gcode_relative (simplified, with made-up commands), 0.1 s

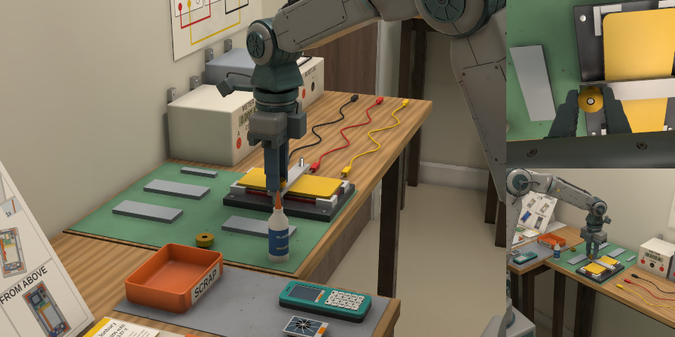R 511 -62 56, 0 0 -100, 15 -99 0, 25. Base. Camera -79 926 539, 50 -78 -37, -85 -53 -2

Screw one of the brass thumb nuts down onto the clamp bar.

G91 G1 X0.3 Y0.0 Z-0.3 A0.0 B0.0 C11.8 S37.3
